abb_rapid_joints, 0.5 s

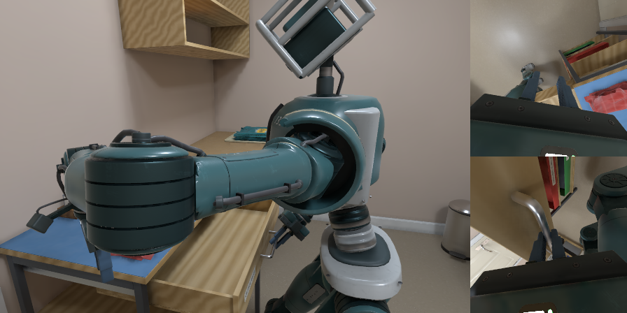R joints -65 44 -8 124 -143 1 89, 170 -214 714, 63 47 -62, -70 -1 -71, 12. L joints 117 68 -121 112 97 -81 -88, 412 327 954, 0 -1 -100, 77 -64 0, 34. Torso joints 380. Base. Camera 32 704 1303, 28 -92 -27, -96 -29 -2
T_ROB_R: MoveAbsJ [-65.0,43.8,-8.0,123.8,-143.3,0.7,89.3], vmax, fine, tool0;
T_ROB_R: g_MoveTo 11.7;
T_ROB_L: MoveAbsJ [116.8,67.5,-120.8,111.9,97.5,-80.7,-88.4], vmax, fine, tool0;
T_ROB_L: g_MoveTo 34.2;
Set_torso [380.2];
Set_base [0.0,0.0,0.0];

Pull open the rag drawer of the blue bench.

T_ROB_R: MoveAbsJ [-65.5,45.0,-8.2,124.1,-143.0,0.8,89.4], vmax, fine, tool0;
T_ROB_R: g_MoveTo 26.7;
Set_base [-0.2,0.0,0.0];
